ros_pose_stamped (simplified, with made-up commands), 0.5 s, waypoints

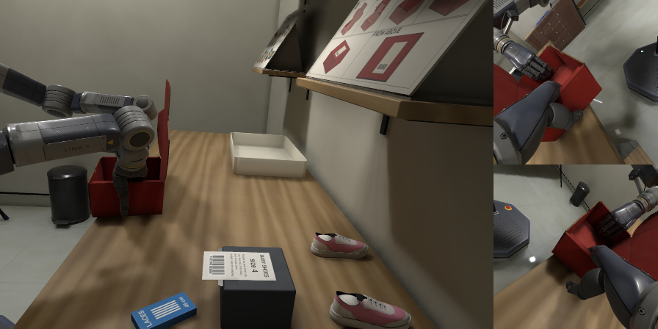R 555 -150 833, 2 -10 -99, -15 98 -10, 40, tips 17 29 125, 21 85 124, 4 82 126, -13 78 124, -27 76 109. L 559 90 817, 1 -2 -100, 30 95 -2, 2, tips 18 -43 123, 20 -62 125, 4 -58 124, -12 -54 120, -27 -56 108. Base. Camera 605 -909 1193, 30 91 -30, 95 -29 9
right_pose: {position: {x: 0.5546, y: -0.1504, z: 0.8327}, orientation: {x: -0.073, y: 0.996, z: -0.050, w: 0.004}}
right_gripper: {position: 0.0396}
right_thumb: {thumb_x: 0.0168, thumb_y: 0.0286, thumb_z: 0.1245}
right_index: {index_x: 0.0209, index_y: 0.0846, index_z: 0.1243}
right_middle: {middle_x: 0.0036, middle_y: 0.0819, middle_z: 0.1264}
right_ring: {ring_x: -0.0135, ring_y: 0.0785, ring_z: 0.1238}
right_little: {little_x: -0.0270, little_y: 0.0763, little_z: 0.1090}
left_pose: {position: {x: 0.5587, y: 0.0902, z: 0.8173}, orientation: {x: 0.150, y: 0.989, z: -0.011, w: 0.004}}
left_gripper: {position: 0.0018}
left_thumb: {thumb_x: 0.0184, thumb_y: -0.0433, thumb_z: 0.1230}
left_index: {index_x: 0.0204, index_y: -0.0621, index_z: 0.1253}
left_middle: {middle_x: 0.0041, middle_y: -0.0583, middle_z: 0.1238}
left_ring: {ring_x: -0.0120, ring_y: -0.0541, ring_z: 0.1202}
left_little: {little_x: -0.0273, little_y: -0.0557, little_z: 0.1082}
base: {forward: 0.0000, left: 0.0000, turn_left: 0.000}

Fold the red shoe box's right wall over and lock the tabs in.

right_pose: {position: {x: 0.5563, y: -0.1583, z: 0.8299}, orientation: {x: -0.066, y: 0.996, z: -0.051, w: 0.004}}
right_gripper: {position: 0.0184}
right_thumb: {thumb_x: 0.0163, thumb_y: 0.0460, thumb_z: 0.1185}
right_index: {index_x: 0.0209, index_y: 0.0725, index_z: 0.1245}
right_middle: {middle_x: 0.0040, middle_y: 0.0739, middle_z: 0.1244}
right_ring: {ring_x: -0.0127, ring_y: 0.0741, ring_z: 0.1213}
right_little: {little_x: -0.0277, little_y: 0.0784, little_z: 0.1090}
left_pose: {position: {x: 0.5580, y: 0.0978, z: 0.8077}, orientation: {x: 0.150, y: 0.989, z: -0.011, w: 0.002}}
left_gripper: {position: 0.0000}
left_thumb: {thumb_x: 0.0217, thumb_y: -0.0809, thumb_z: 0.0986}
left_index: {index_x: 0.0200, index_y: -0.0360, index_z: 0.1141}
left_middle: {middle_x: 0.0048, middle_y: -0.0484, middle_z: 0.1200}
left_ring: {ring_x: -0.0116, ring_y: -0.0511, ring_z: 0.1190}
left_little: {little_x: -0.0274, little_y: -0.0557, little_z: 0.1082}
